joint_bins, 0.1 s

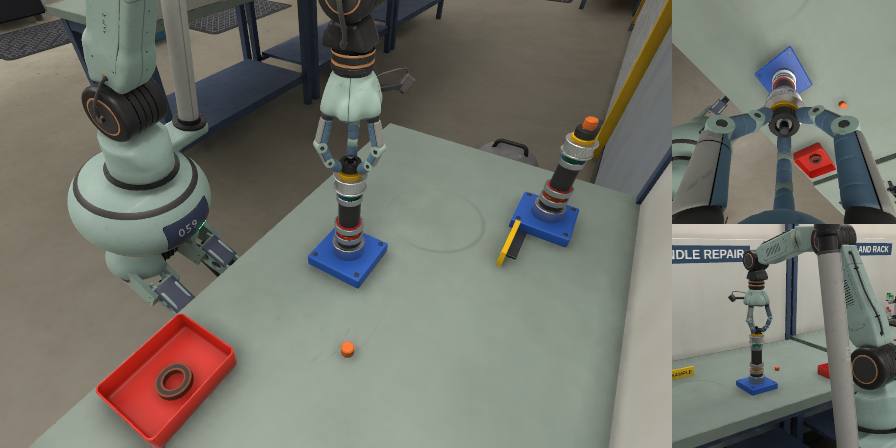R joints -3 10 87 -1 72 72, 473 23 238, 0 0 -100, 35 -94 0, 29, tips 0 -23 147, 20 12 146, -19 11 146. Torso joints 162. Base. Camera 708 -458 597, -35 64 -68, 88 48 0

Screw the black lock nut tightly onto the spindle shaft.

128 128 128 128 128 174 26 128 128 128 128 128 128 128 128 128 128 128 128 128
